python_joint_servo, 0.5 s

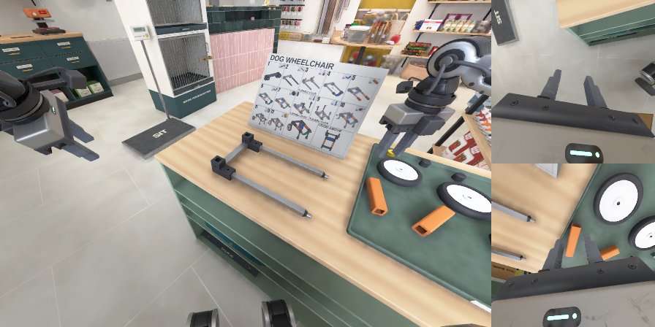R joints 102 75 -94 96 -86 98 23, 415 -423 131, -1 -1 -100, -3 -100 1, 38. L joints 114 69 -102 113 -94 80 -21, 467 310 173, 39 0 -92, -83 -42 -35, 44. Torso joints 280. Base. Head -7 43. Camera 122 -10 408, 72 -9 -69, -12 -99 0
right.servo_j([1.782, 1.314, -1.644, 1.680, -1.507, 1.708, 0.398])
right.gripper.move(0.038)
left.servo_j([1.983, 1.205, -1.776, 1.972, -1.644, 1.389, -0.363])
left.gripper.move(0.044)
torso.move(0.280)
base.move(0.000, 0.000, 0.000)
head.move(-0.120, 0.757)

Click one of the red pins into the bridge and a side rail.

right.servo_j([1.782, 1.316, -1.644, 1.678, -1.507, 1.708, 0.394])
left.servo_j([1.982, 1.201, -1.776, 1.971, -1.645, 1.388, -0.360])
base.move(0.000, 0.000, -0.279)
